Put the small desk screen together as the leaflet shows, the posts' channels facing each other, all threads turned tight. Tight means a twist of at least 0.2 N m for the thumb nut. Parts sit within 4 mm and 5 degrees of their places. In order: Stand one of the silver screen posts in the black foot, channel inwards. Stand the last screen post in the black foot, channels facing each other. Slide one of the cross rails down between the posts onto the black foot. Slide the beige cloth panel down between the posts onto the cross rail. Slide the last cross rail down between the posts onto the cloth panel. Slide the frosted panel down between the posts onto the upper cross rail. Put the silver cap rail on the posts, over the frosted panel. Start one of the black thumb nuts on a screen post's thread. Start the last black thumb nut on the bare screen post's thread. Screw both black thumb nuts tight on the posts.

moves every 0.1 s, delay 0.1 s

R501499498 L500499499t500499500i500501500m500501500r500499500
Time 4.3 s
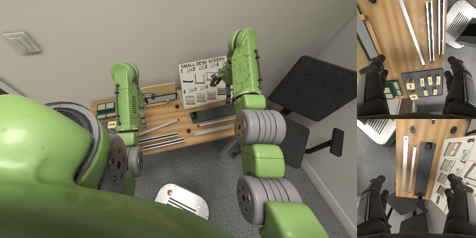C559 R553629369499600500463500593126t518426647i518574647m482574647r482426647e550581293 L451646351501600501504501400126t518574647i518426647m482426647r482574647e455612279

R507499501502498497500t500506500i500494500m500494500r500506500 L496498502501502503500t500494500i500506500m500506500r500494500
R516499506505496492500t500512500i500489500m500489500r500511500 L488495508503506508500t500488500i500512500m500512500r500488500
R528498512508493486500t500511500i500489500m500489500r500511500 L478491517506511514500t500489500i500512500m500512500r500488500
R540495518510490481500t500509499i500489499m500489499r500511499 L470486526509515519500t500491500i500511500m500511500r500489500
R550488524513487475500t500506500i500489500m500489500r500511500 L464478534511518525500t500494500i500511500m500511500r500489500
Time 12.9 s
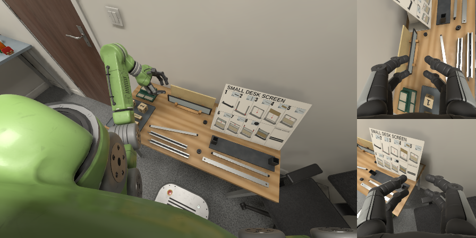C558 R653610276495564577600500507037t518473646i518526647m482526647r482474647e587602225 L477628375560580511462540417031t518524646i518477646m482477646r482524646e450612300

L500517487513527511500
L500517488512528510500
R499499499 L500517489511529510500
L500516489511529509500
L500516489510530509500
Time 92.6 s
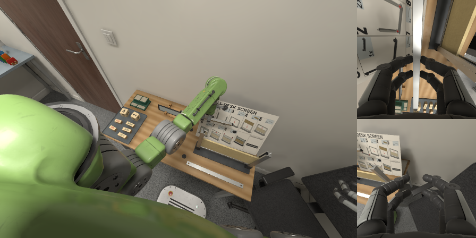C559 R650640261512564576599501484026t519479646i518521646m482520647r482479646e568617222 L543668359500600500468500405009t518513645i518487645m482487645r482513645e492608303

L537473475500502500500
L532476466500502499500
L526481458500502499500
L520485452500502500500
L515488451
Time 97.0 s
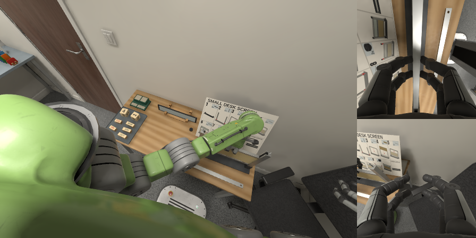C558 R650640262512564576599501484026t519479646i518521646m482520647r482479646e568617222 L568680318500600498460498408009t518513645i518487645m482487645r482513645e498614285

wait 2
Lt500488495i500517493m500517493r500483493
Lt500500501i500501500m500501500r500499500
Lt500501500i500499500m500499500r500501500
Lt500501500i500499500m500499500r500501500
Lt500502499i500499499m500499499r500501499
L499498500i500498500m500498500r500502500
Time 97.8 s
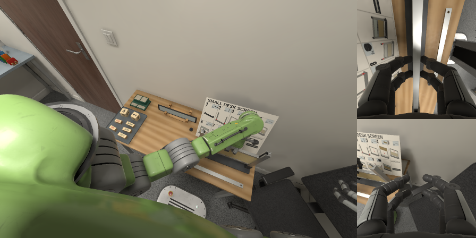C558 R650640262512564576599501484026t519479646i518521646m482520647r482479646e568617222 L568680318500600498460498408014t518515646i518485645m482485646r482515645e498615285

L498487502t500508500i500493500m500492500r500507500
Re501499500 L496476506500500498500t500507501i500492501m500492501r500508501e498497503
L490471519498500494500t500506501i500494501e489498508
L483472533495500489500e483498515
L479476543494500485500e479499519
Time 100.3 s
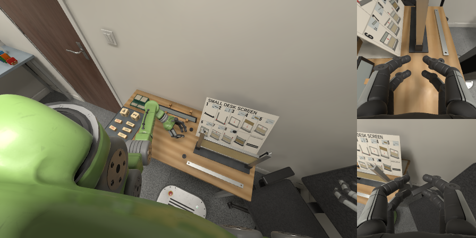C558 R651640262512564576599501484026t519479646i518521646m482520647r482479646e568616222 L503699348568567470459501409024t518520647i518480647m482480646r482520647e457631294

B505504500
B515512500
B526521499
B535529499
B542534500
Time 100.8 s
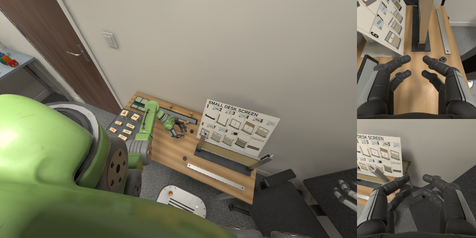C558 R650640263512564576599501484026t519479646i518521646m482520647r482479646e567616225 L502698350568567471459502409024t518520647i518480647m482480646r482520647e456631298

B547537500
B548538499
B546537499
L500498496 B542534500
B536529500
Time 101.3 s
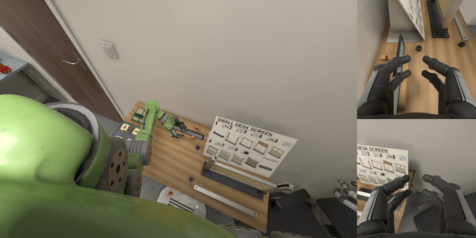C559 R651640261512564576599500484026t519479646i518521646m482520647r482479646e568616223 L503699347568567470459501409024t518520647i518480647m482480646r482520647e457631295

B528523499
B518515499
L501498497 B508506500
hold
hold
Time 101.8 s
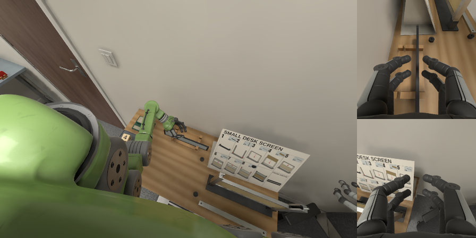C559 R651639260512564576599500484026t519479646i518521646m482520647r482479646e569616219 L503699346568567470459501409024t518520647i518480647m482480646r482520647e458631291

hold
hold
hold
hold
hold
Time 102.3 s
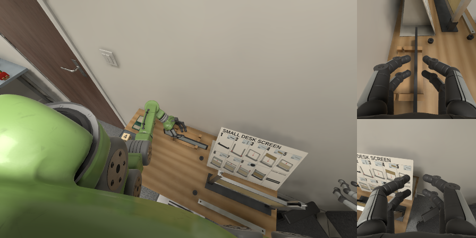C558 R651640262512564576599501484026t519479646i518521646m482520647r482479646e568616222 L503699348568567470459501409024t518520647i518480647m482480646r482520647e457631294

hold
hold
L496498499
L493498500
L496505500
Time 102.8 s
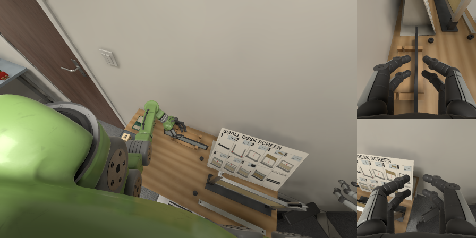C558 R650640262512564576599501484026t519479646i518521646m482520647r482479646e568616222 L502698348568567470459501409024t518520647i518480647m482480646r482520647e456631294

L501511498
L502508498500499500500
hold
hold
hold
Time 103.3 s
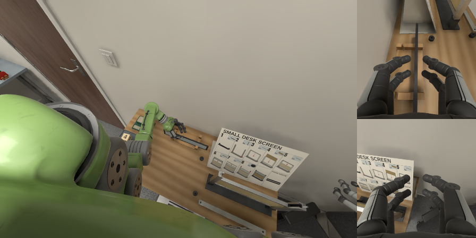C558 R651640261512564576599501484026t519479646i518521646m482520647r482479646e568616222 L502701348568567471460501408024t518520647i518480647m482480646r482520647e457632294

L501505498
L503511498
L506516498
L507519498
L506519497
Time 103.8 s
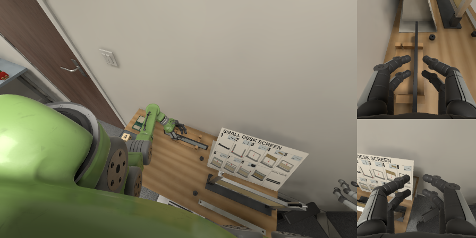C558 R651640262512564576599501484026t519479646i518521646m482520647r482479646e568616222 L504707347568567470460501408024t518520647i518480647m482480646r482520647e458633296

L506516496
L505512497
L503509497
hold
hold
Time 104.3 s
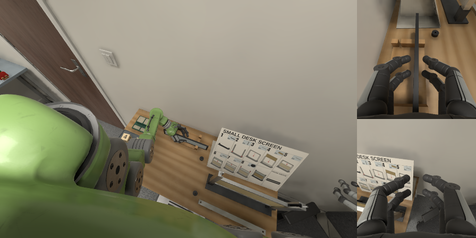C558 R651640261512564576599501484026t519479646i518521646m482520647r482479646e568616222 L507714346568567471460501408024t518520647i518480647m482480646r482520647e458634297

hold
Lt500497500i500503500m500502500r500497500
Lt500495500i500505500m500504500r500495500
Lt500495500
Lt500495500i500505500m500504500r500495500
Lt500495500i500505500m500504500r500495500
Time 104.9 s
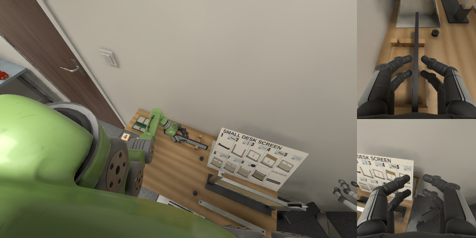C558 R651640262512564576599501484026t519479646i518521646m482520647r482479646e568616222 L507714346568567471460501408015t518515647i518484647m482484646r482516647e458634297

Lt500495500i500505500m500504500r500495500
Lt500495500i500505500m500504500r500495500
Lt500495500i500505500m500504500r500495500
Lt500495500i500505500m500504500r500495500
Lt500499500i500501500m500505500r500495500
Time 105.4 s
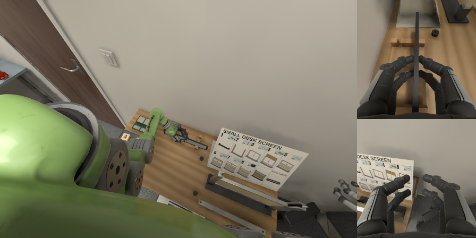C558 R651640262512564576599501484026t519479646i518521646m482520647r482479646e568616222 L507714346568567471460501408002t518508647i518490647m482489646r482509647e458634297

Lm500505500r500498500
Lt500493497i500511495m500507497r500492496
Lt500483492i500524488m500520489r500479488
Lt500475485i500535478m500531479r500467478
Lt500474484i500536476m500533477r500466476
Lm500533478r500466477
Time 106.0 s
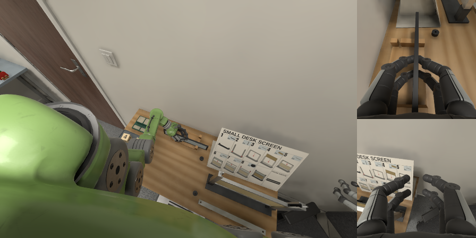C558 R651640261512564576599501484026t519479646i518521646m482520647r482479646e568616222 L507714346568567471460501408000t518505646i518492646m482492646r482506646e458634297

Lt500481489i500529483m500525485r500474484
Lt500483490i500526485m500523487r500476486
hold
L500498500
L500488500
L499476499
L499463499
L499454499499500500500t500481490i500528484m500525486r500474485
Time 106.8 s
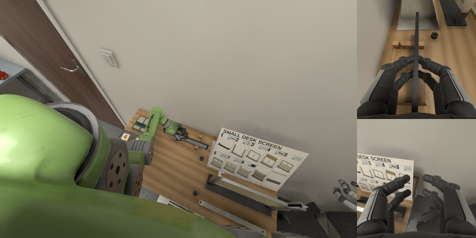C559 R651640261512564576599501484026t519479646i518521646m482520647r482479646e568616222 L507707345568567471460501408000t518506646i518492647m482492646r482506646e458633292

L500450500t500479488i500531481m500528483r500471482
L500449500t500477486i500534478m500531480r500468479
L500448500t500476485i500535476m500533478r500467477
L499448500
L501449499499500499500i500535477r500467478
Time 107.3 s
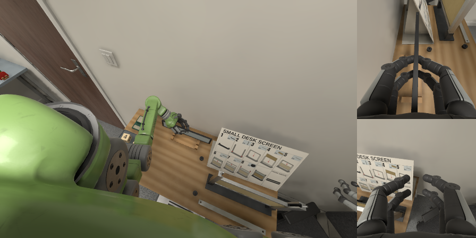C558 R651640262512564576599501484026t519479646i518521646m482520647r482479646e568616222 L507680346568568471461500408000t518506646i518492646m482492646r482506646e458625288

L504449497
L509450494
L516453490e503486495
L525460485
L532467482
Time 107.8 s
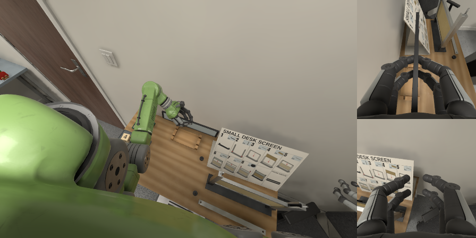C558 R651640262512564576599501484026t519479646i518521646m482520647r482479646e568616222 L513654343568567472461500408000t518506646i518492646m482492646r482506646e459617284

L538476478
L541484476
L542490475
L543494475500499499500
L543496475
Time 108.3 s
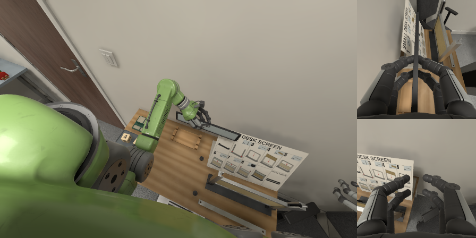C558 R651640262512564576599501484026t519479646i518521646m482520647r482479646e568616222 L535644330568567471461500408000t518506646i518492646m482492646r482506646e462617278

L543497475
L543496475
L543496474
L542496475
L539497477
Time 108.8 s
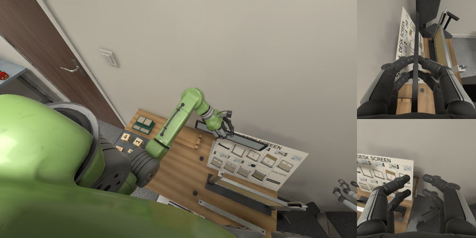C558 R651640262512564576599501484026t519479646i518521646m482520647r482479646e568616222 L559643316568567471461500408000t518506646i518492646m482492646r482506646e467618278

L532497481
L524497485
L512498492
L502499497
hold
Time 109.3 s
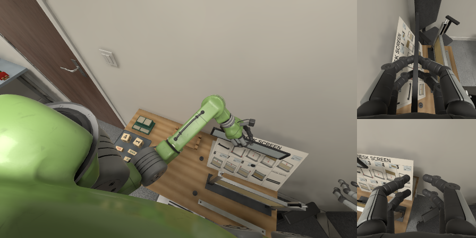C558 R650640262512564576599501484026t519479646i518521646m482520647r482479646e568616222 L572642308568567471461500408000t518506646i518492646m482492646r482506646e471617278

hold
hold
hold
hold
L498500501
hold
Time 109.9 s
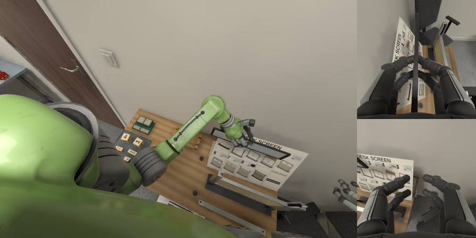C558 R650640262512564576599501484026t519479646i518521646m482520647r482479646e568616222 L572642309569567472461500408000t518506646i518492646m482492646r482506646e471618278

hold
hold
B497498500
B489492500
B477484500
B466476500
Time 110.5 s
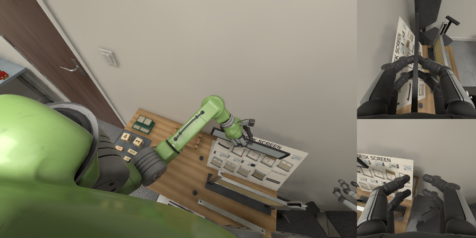C559 R651640260512565575599500484026t519479646i518521646m482520647r482479646e568616218 L572642307569566471461500408000t518506646i518492646m482492646r482506646e472617274

B457470499
B452466499
B452466499
B456469500
B463474500
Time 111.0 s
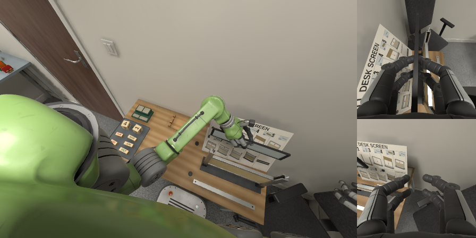C558 R650640262512564576599501484026t519479646i518521646m482520647r482479646e568616221 L572642309569567472461501408000t518506646i518492646m482492646r482506646e472618278

B473481500
B485489499
L498500505499500500500
hold
L499500503
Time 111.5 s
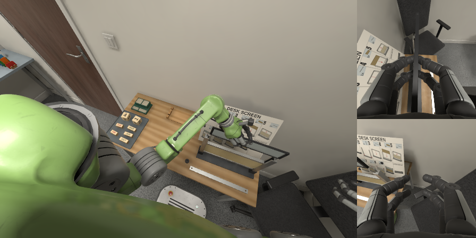C558 R650640263512564576599501484026t519479646i518521646m482520647r482479646e567616224 L572642310569567472462500408000t518506646i518492646m482492646r482506646e471618280

hold
hold
hold
hold
hold
